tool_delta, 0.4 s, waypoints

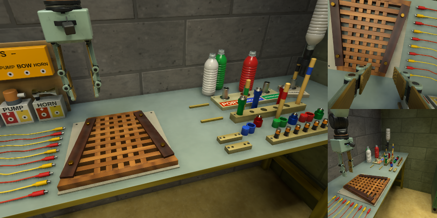R -268 264 587, 0 100 0, -96 0 -28, 60. Base. Camera 429, -1 50 87, 100 2 0

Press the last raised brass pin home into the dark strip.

done
